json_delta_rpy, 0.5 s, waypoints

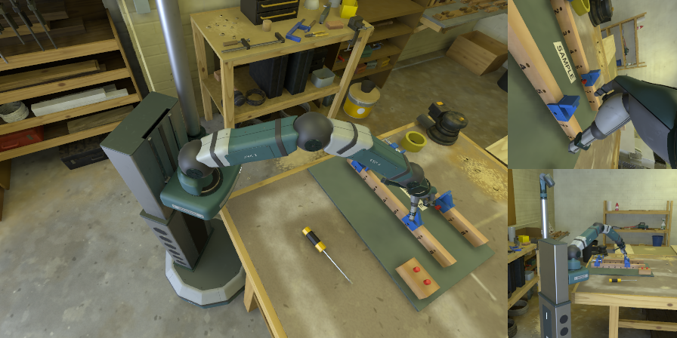R 811 203 137, 40 -33 -86, 63 77 0, 72, tips 15 -12 123, 15 106 124, 6 44 74. Base. Camera 346 -388 915, -16 56 -81, 94 34 5

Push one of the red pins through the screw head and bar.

{"arm": {"position": {"x": 11.7, "y": -53.3, "z": 10.9}, "rotation": {"roll": 15.4, "pitch": 3.8, "yaw": -18.9}, "grip": 0.38, "thumb": {"thumb_x": 0.1, "thumb_y": 24.4, "thumb_z": 2.0}, "index": {"index_x": 0.0, "index_y": -26.0, "index_z": 2.1}, "middle": {"middle_x": 0.1, "middle_y": 0.2, "middle_z": -0.3}}, "base": {"forward": -0.1, "left": 0.0, "turn_left": -0.1}}
